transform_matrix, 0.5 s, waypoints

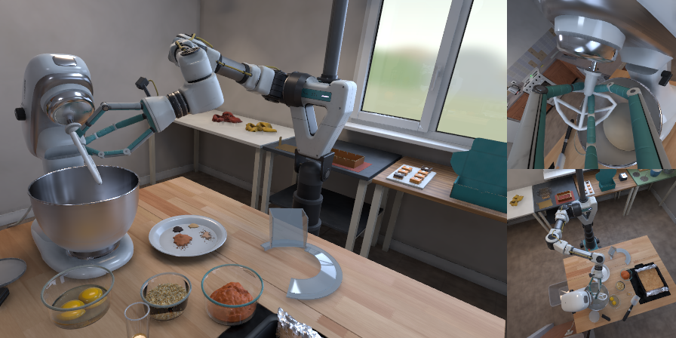R 824 -130 280, 84 -38 -38, -48 -22 -85, 17, tips 0 -21 198, 8 6 197, -11 6 198. Base. Camera 1115 559 493, -74 -57 -34, -63 77 8
matrix: -0.239 -0.481 0.844 0.824 -0.899 -0.220 -0.380 -0.130 0.368 -0.849 -0.379 0.280; gripper: 0.017; thumb: 0.000 -0.021 0.198; index: 0.008 0.006 0.197; middle: -0.011 0.006 0.198
base: 0.000 0.000 0.000

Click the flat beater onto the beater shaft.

matrix: -0.260 -0.475 0.841 0.824 -0.895 -0.208 -0.394 -0.130 0.362 -0.855 -0.371 0.279; gripper: 0.041; thumb: 0.000 0.017 0.183; index: -0.027 -0.017 0.175; middle: 0.027 -0.018 0.175
base: 0.000 0.000 -0.001
